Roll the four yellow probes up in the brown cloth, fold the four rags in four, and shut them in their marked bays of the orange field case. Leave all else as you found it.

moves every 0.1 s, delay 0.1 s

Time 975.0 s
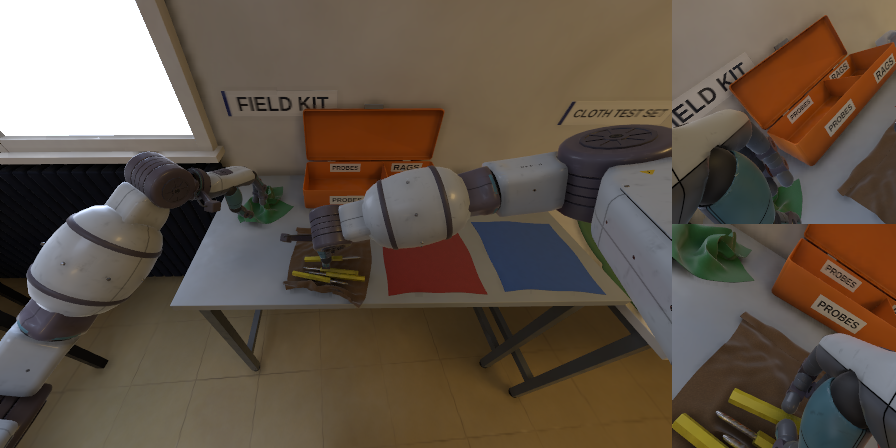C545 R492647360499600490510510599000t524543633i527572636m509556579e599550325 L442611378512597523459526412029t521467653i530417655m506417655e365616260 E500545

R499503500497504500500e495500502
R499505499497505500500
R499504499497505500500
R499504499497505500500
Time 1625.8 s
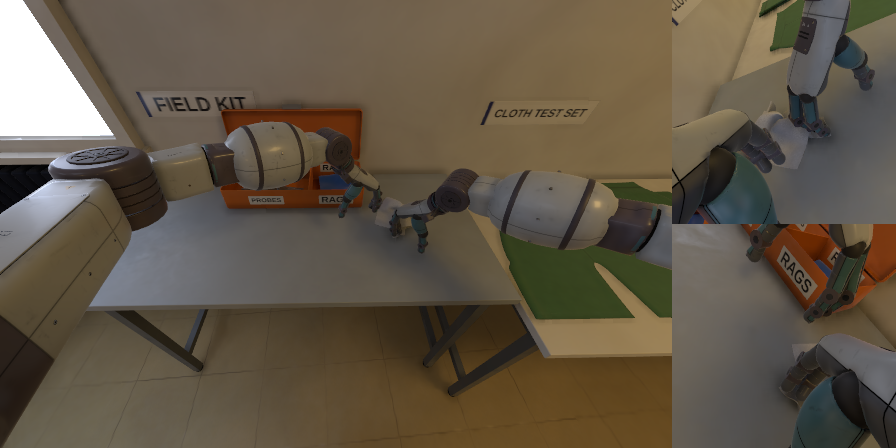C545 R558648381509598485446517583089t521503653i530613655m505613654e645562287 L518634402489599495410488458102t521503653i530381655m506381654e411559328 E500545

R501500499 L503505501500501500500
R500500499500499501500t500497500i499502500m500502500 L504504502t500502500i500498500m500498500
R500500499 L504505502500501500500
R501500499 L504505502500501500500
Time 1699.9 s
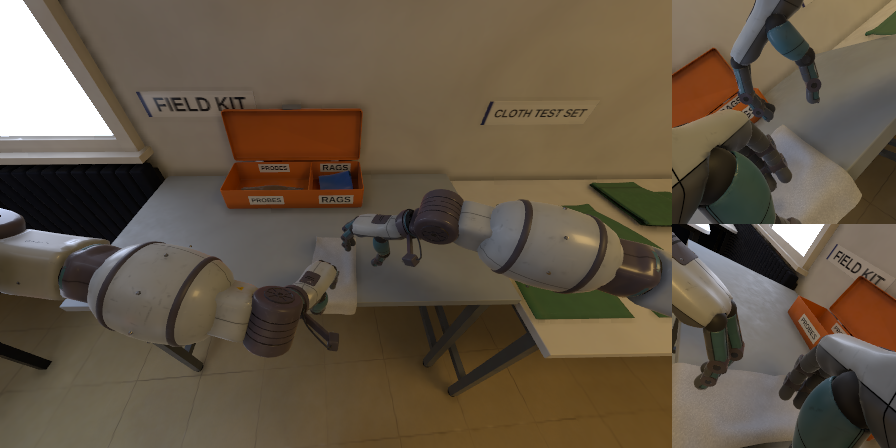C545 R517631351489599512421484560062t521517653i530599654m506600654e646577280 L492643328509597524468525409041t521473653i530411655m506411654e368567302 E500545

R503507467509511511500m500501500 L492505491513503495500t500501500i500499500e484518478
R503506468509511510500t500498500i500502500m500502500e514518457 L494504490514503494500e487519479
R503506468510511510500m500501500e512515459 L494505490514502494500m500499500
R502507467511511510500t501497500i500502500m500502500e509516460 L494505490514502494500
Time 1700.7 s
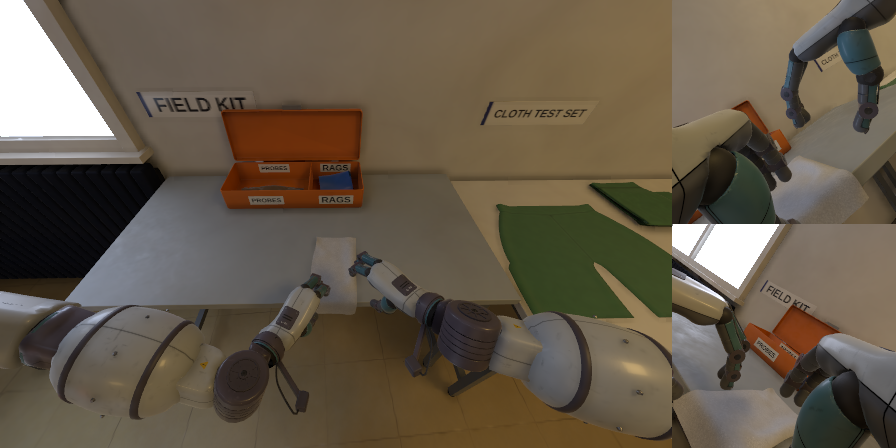C545 R517635328469584545453445569071t521512653i530604654m506604654e656591247 L487645322525579556469561427044t521474653i530410655m506410654e357579285 E500545

R490518476513507507500e487538465 L497510493512501495500
R489521475514507508500t500497500e483541461 L497514492512500494500i500498500
R488523475515508508500t500497500i500502500m500503500e478542458 L498515493513500494500t500504500i500496500m500496500
R488527481515507508500i500502500e475541461 L499517493514500494500t500502500i500498500m500498500
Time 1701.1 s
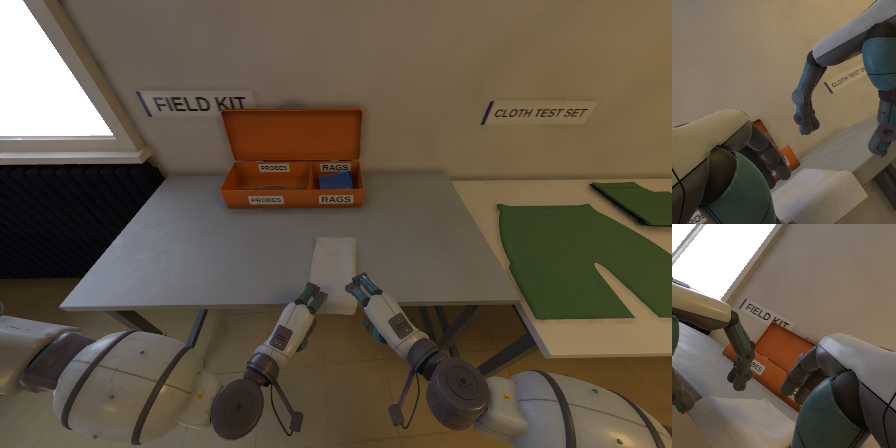C545 R514641318466570562466429562076t521510653i530606654m506606654e651605232 L486648319531567568473574439050t521477653i530407655m506407655e356586280 E500545

R488533493516505508500t500497500i500504500m500503500e472538471 L499519494514500494500t500504500i500495500m500496500
R489538504515502507500i500502500e473535484 L499521496512500494500t501502500i500499500m500499500
R490535509513501506500t500497500i500503500m500503500e475528495 L500520501511500494500t501505500i500496500m500496500
R492529509509500504500 L500520504509499496500t500502500i500499500m500499500
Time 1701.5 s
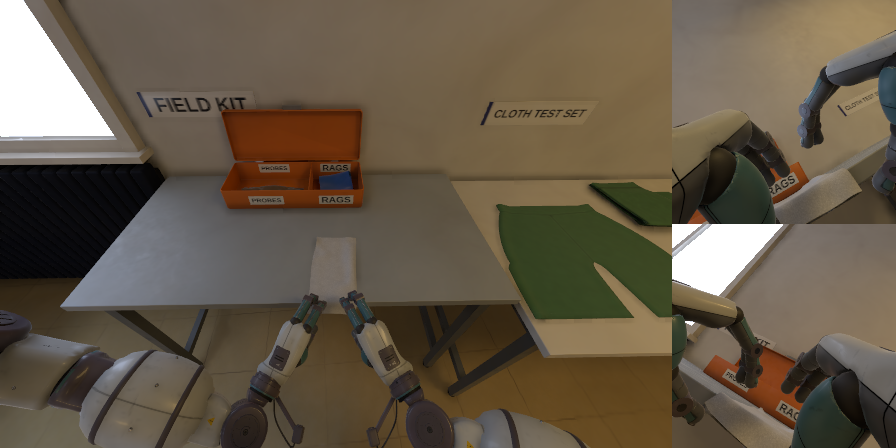C545 R509652317463551578478414546082t521507653i530610654m506609654e641620221 L486655317536550578479586454057t521481653i530403655m506403655e360595278 E500545

R494520507507500503500t500498500i500502500m500502500 L500515505506499497500t500504500i500496500m500496500
R496513504504500502500 L501510503503500498500t500507500i500493500m500493500
R498506501 Lt500510500i500490500m500490500
Lt500511500i500490500m500489500
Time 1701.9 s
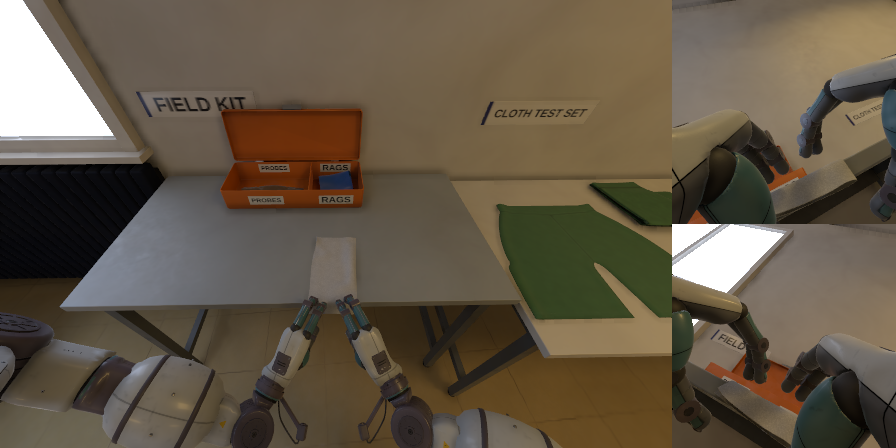C545 R506659319461542582482409538086t521505653i530612654m506612654e635627221 L486660319538542582483591461070t521487653i530397655m505397655e364601278 E500545

L500500500t500507500
hold
R500500501 L500500501m501500500
R500500503501500500500 L499500504501500500500
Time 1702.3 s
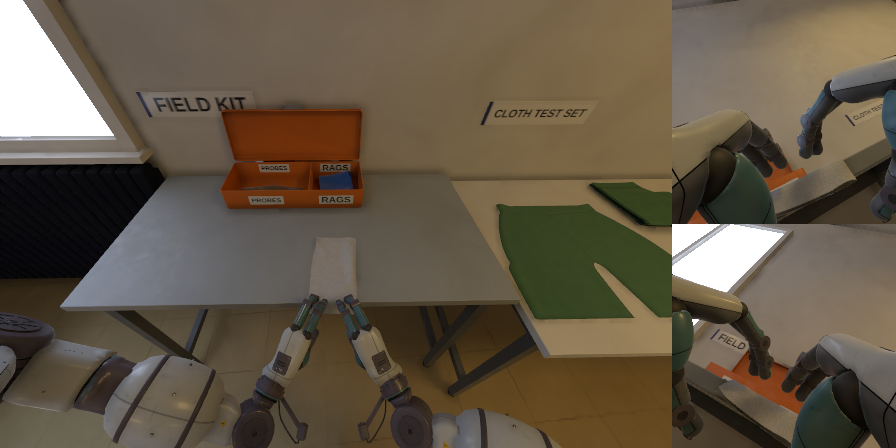C545 R507659319461542582482409538087t521504653i530612654m506612654e635627222 L486660319538543582483590461087t521496653i530389655m505388655e364601278 E500545

R500500506i500499500 L499500506t500499500
R500500507501500501500 L499500507502500500500t500495500i499502500m500502500
R501500506501500501500t500501500m500499500 L500500506t500501500i500499500m499500500
R501500505502500501500 L500501506502499499500t500495500i500503500m499502500
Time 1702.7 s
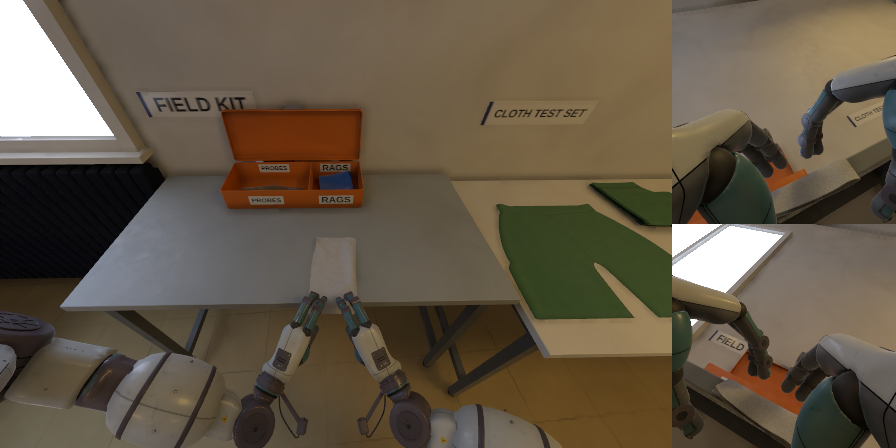C545 R507659322460541582482409537086t521504653i530611654m506612654e634627223 L486660321538541583483591463084t521494653i530390655m506389655e364601278 E500545

R500500506i500498500 L499501506t500501500i500501500m500501500
R500500506t500501500i500499500m500499500 L499501506501500500500
R500500507501501501500t500502500i500499500 L499499506501500500500t500501500i500499500
R500500506502501501500t500501500m500499500 L499500506502500499500i500500499
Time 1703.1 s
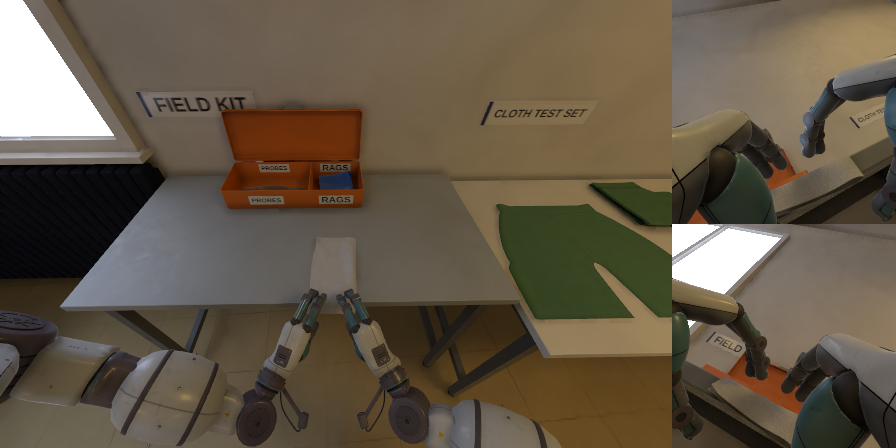C545 R507659324460539583483408535084t521505653i530610654m506611654e633628224 L486660324538539584483592464083t521494653i530391655m506390655e365601279 E500545

R500500506t500501500i500499500 L500500506i500499500e503499505
R501500506501500500500m500499500 L500500506t500495500i500503500m500502500
R501500506501500500500t500502500i500498500 L500500506501500500500t500501500i500501500m500500499
R500500506501500501500t500501500i500499500m500499500 L499501506502500500500t500496500i500504500m500502500
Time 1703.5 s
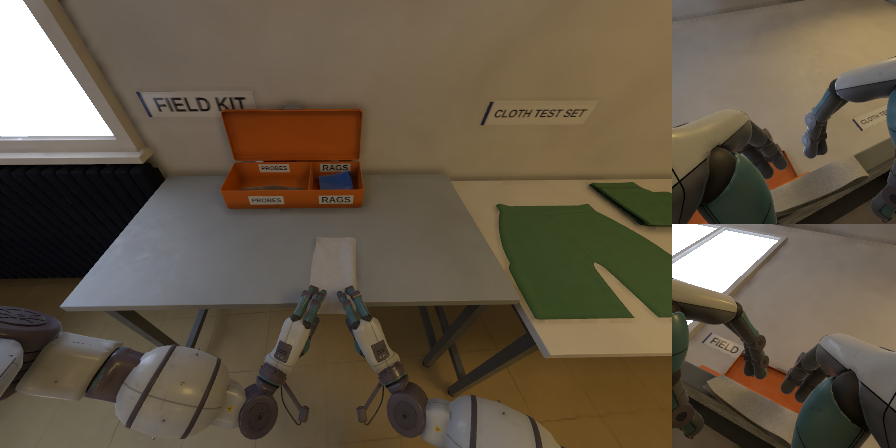C545 R507659327460537584484407533082t521506653i530609654m506610654e632628225 L486660326538537584485593466080t521492653i530392655m506391655e366601280 E500545

R500500506502500501500t500501500i500499500 L499500506t500501500i500500499m500501500
R501500506t500501500m500499500 L499500506501500499500i500499500
R501500506502500500500t500503500i500497500m500497500 L499500506501500499500t500499500i500501500m500503500
R501498505502500501500i500498500m500499500 L500499505502500499500t500498500i500504501m500501500
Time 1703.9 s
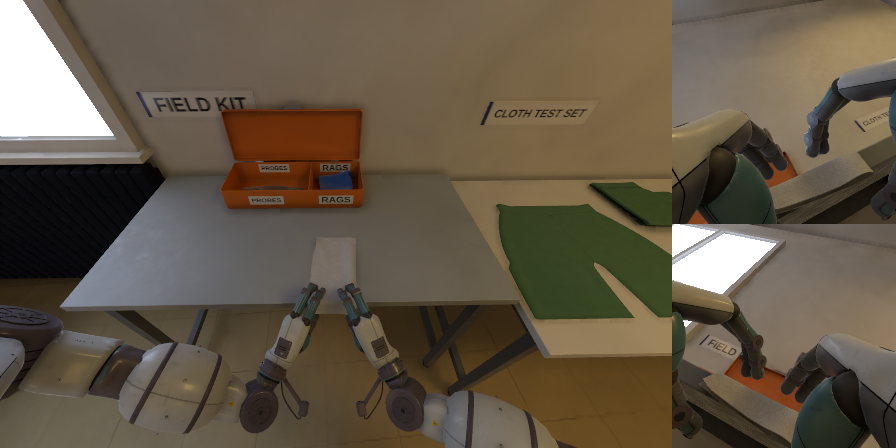C545 R507659329460535585485406531080t522508653i530608654m506609654e632629227 L485660329539535585485594468079t521492653i530392654m506392654e366601281 E500545

R501498504t500508500i500494500m500497500 L500498505503500499500t500492500i500508500m500502500
R501498503502500501500t500502500i500497500 L499498504t500499500i500502500m500502500
R501497502t500504500i500495500m500494500 L498498502t500498500i500503500m500505500
R500497498500500500500t500504500i500495500 L499497498t500497500i500505500m500505500
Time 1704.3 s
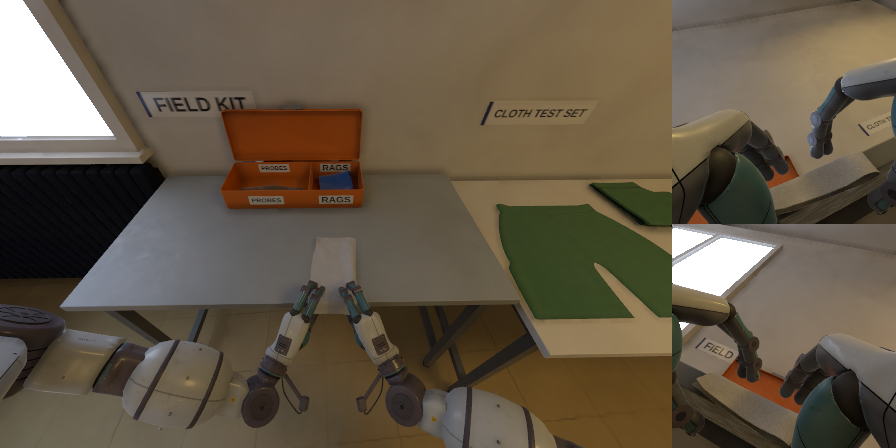C545 R508658331460532586486405528071t522513653i530603654m506605654e631629228 L485659331539532586486595471071t521488654i530398655m506395654e367601281 E500545

R500497495498500499500t500507500i500495500m500493500 L500496495t500493500i500505500m500507500
R500497494t500504500i500495500 L500497494499500501500t500491500i500505500
R501496494498500499500t500505500i500495500m500495500 L500497494498500501500t500495500i500505500m500505500
R501497495498500499500i500495500m500495500 L500497495497500501500t500497500i500505500m500505500
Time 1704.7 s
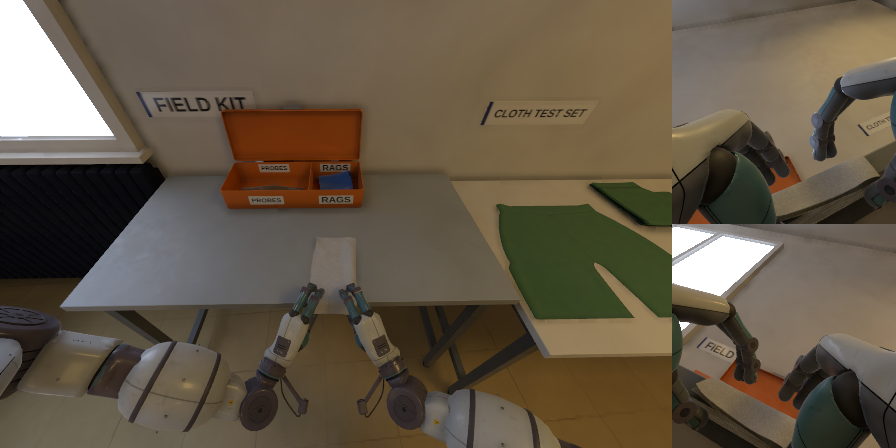C545 R508656329460534585485406530058t522519653i530596654m506598654e632628227 L485658329539533586485594470056t522480654i530404655m506402655e366601280 E500545

R500498495498500499500t500506500i500495500m500495500 L499497495t500497500i500505500m500505500e497496501
R499497495498500499500t500504500i500495500m500495500 L500497495498500501500t500496500i500505500m500505500
R500498495498500499500t500504500i500495500m500495500 L500498495498500501500t500496500i500505500m500505500
R500497497498500499500t499504500i500496500m500495500 L500497497498500501500t500495500i500504500m500505500
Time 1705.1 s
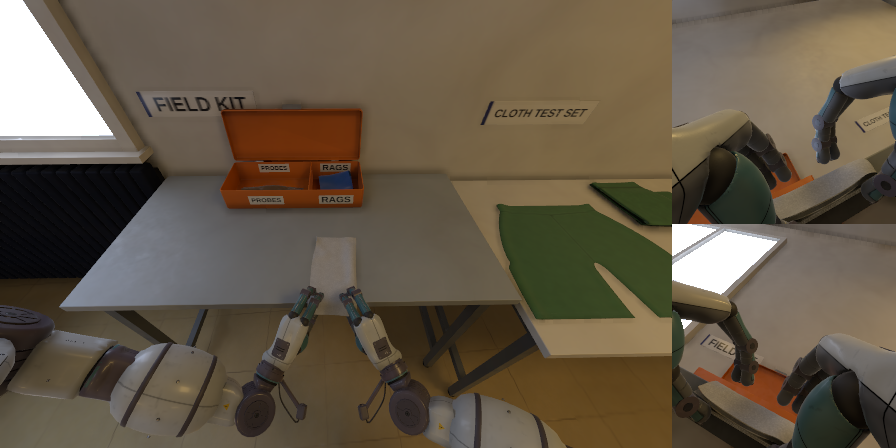C545 R508655327460537584484407534046t522524653i530590654m506592654e634627225 L485657327538537585484593467046t522476654i530411655m506409655e364599280 E500545

R500498498498500499500t499504500i500496500m500495500 L500498498497500501500t500495500i500504500m500505500
R500497499498500499500t500504500i500497500m500496500 L500497499t500495500m500504500
R500498499498500499500t500504500i500496500m500495500 L500498499498500501500t500495500i500503500m500504500
R500498500498500499500t500505500m500497500 L500498499498500501500t500496499i500503499m500501499
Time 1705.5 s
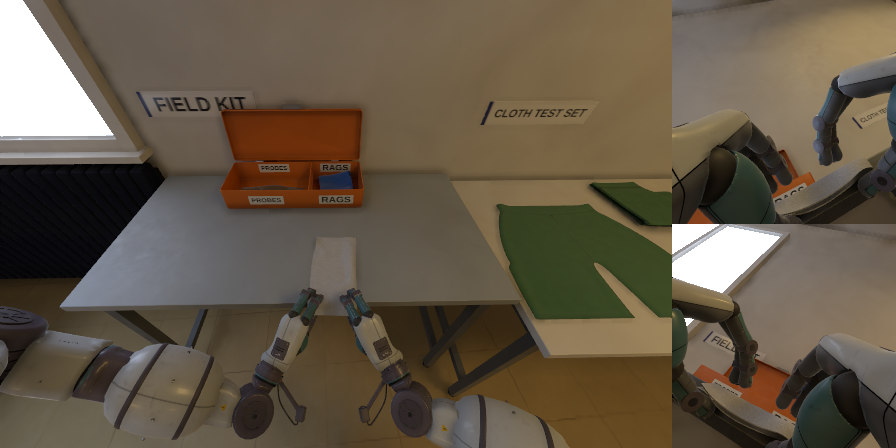C545 R508654326461540583483408536036t521529653i529585654m506586654e634626224 L485656326538540584483592464035t522471654i530415655m506415655e363598279 E500545

R500498500498500499500t500505500i500497500m500496500 L500498500497500501500t500490498i500507499m500503499
R501497499497500499500t500501500i500499500m500499500 L500498500497500501500t500498500i500502500m500502500
Rt500506498i500495499m500497499 L500498500498500501500t499498501i500502501m500503501
R500498499498500499500t500502500i500498500m500498500 L500498499498500501500t500501500i500499500m500499500
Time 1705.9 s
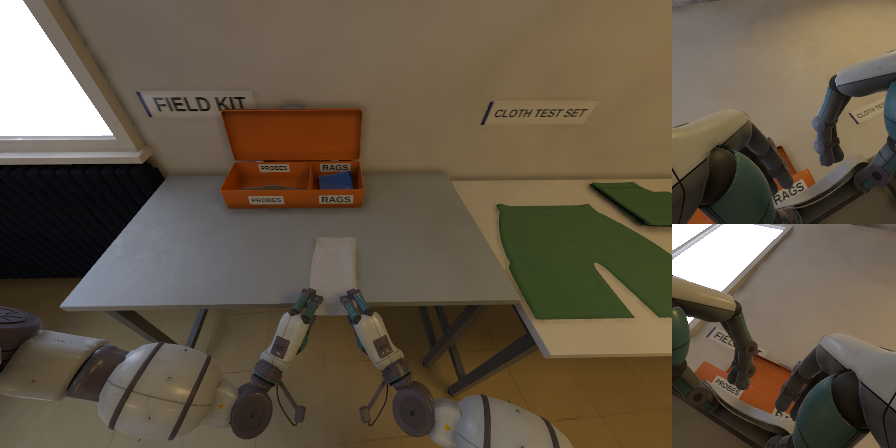C545 R508654326462544581481410540027t522534653i529581654m506581654e636625224 L485655326537544582482590460026t522465653i530420655m506418654e362596279 E500545

R500498500498500499500t500504500i500497500m500496500 L500498499498500501500t500493498i500505499m500502499
R500497500498500499500 L500497499498500501500t500498500i500502500m500503500
R500498499498500499500t500503500i500498500m500499500 L500498500498500501500t500498500i500501500m500501500
Rt501510497i500493498m500497499 Lt501490498i500506498m500503499
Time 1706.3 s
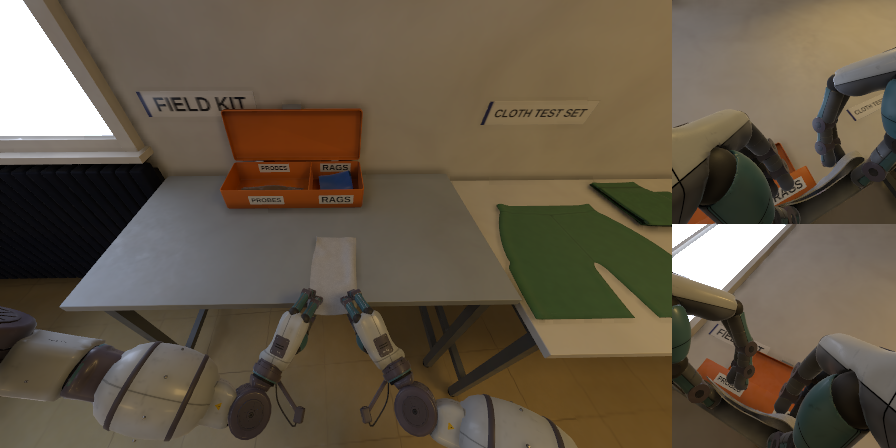C545 R508653325462546580480411542020t522537653i529578654m506578654e636625223 L485654325536546581481589458020t522462653i530422654m506420654e361595279 E500545

Rt500501500i501500500m500500501 Lt500500501i500500501m500501500
Rt500503500i500499500m500499500 Lt500498500i500502500
Rt500505499i500497499m500498499 Lt499505501i500497501m500499501
Rt500508498i500495499m500496499 Lt499500500i500501500
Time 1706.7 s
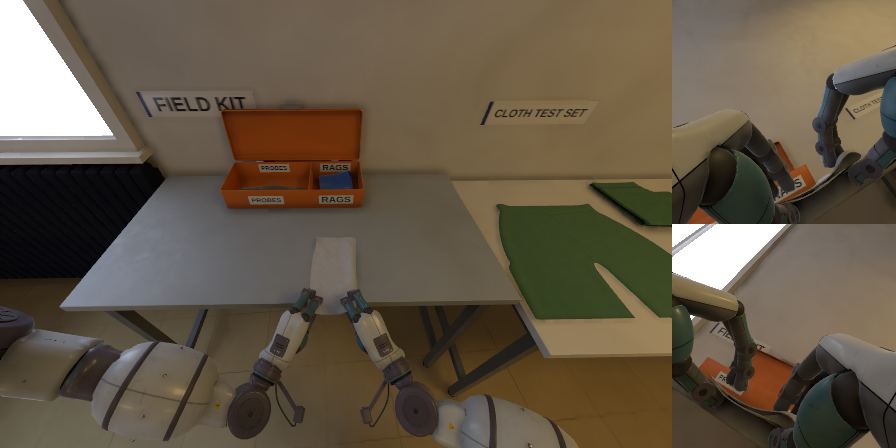C545 R508653325463547580480412542014t522542652i530576654m506577654e636625223 L485654325536547580480588457015t522458653i530424654m506421654e360595279 E500545

Rt500503499 Lt500503501i500498501m500501501
Rt500498500i500500501m500499500 Li500499500m500501500
Rt500497501i500502501
Rt500497501 Lt500501500
Rt500497501
Rm500501501
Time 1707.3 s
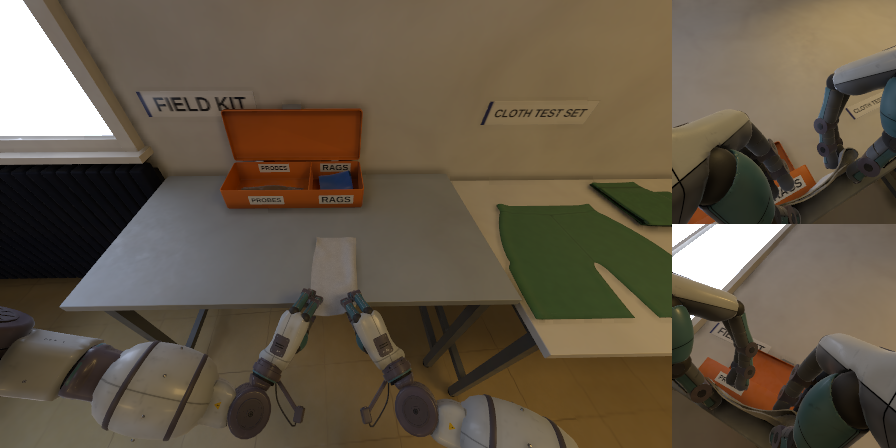C545 R508653325462547580480412542010t522543652i530574654m506574654e636625223 L485654325536547580480588457019t521462653i530423654m506422654e360595279 E500545

hold
Rt500499501i500501501
Rt500499501
Ri500501500 Lt500499500
Rt500499500 Lt500494499i500503500m500501500
R500499500t500501500i500499500m500499500 L500499500t500498500i500501500
Ri500500501 Lt500498500i500503500m499504500
Rt500505499i500497499m500498499 Lt500493498i500504499m500502499
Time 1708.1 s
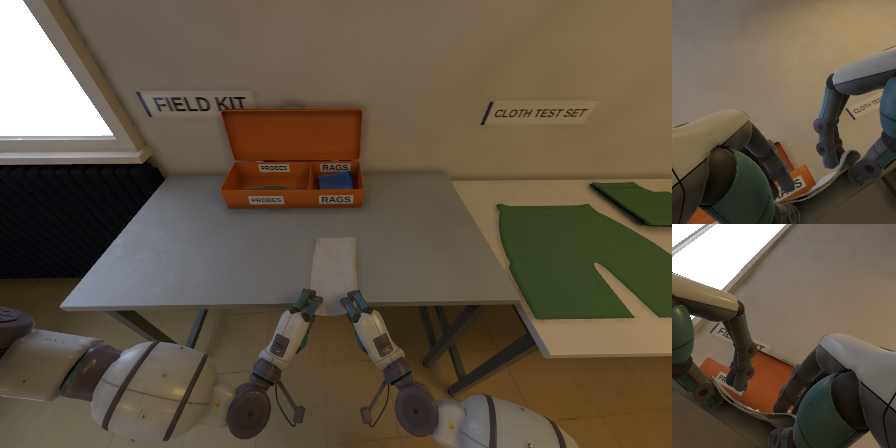C545 R508653325462547580480412542012t522542653i530574655m506574654e636625223 L485654325536547580480588457014t521459653i530425654m506423654e360595279 E500545

Rt500510498i500494498m500497499 Lt500499500i500501500m500501500
Rt501515495i500490496m500495498 Lt500499500i500502500m500503500
Rt502517494i500489496m500494498 L500499500t500499500i500501500m500501500
R500499500t501513495i499492497 Lt501490497i500507498m500503499
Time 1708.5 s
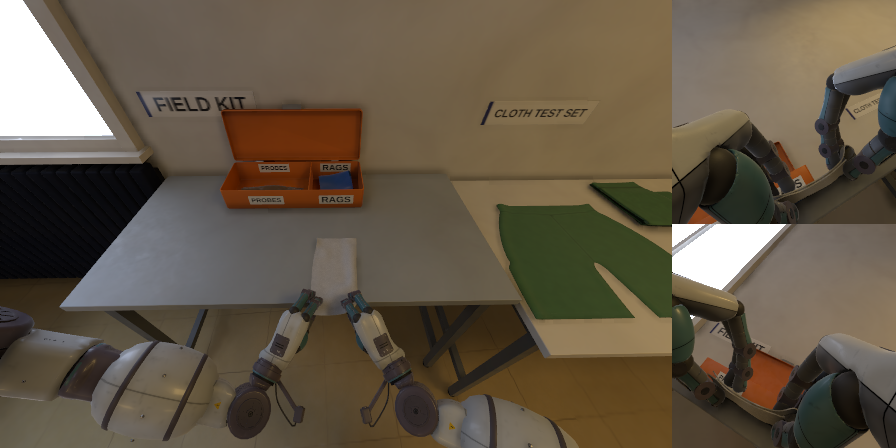C545 R508653325462547580480412542000t522550651i530569653m506571653e636625223 L485654325536547580480588457008t521456653i530428654m506426654e360595279 E500545

Rt501511496 Lt500500501i500501500m500501500
Rt501510497i499493498m500497499 Lt500497499i500502499m500502499
Rt501509497i500494498m500498499 Lt501491497i500506498m500504499
Rt502515494i500490496m500496498 Lt502481493i500512496m500507498
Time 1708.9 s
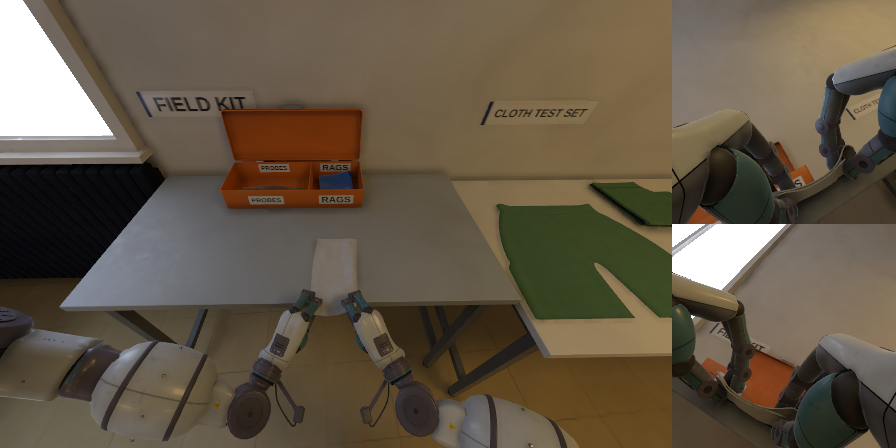C545 R508652325462547580480412542000t522550651i529570653m506570653e636625223 L485654325536547580480588457002t522452652i530431653m506428653e360595279 E500545

Rt502517494i500488496m501495498
L499499500t502483494i499512496
R500499500 Lt502483493i499513495m500504498
Rt502518493m500494498 Lt502482493
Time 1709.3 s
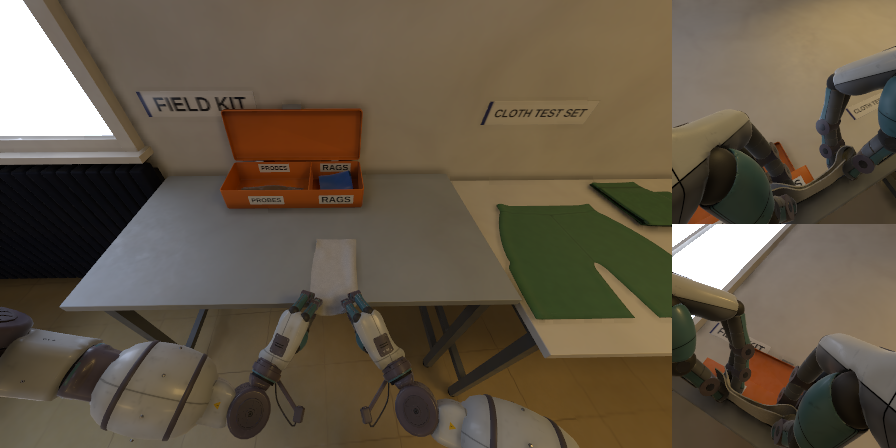C545 R508652325462547580480412542000t522550652i530569654m506570653e636625223 L485653325536547580480588457000t522450652i530431654m506432653e360595279 E500545

Ri500487495
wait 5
R500499501499500500500 L500498500499500500500
R500497502497500500500 L500497501497500500500
R501494503494500500500 L500495503494500501500e496490503
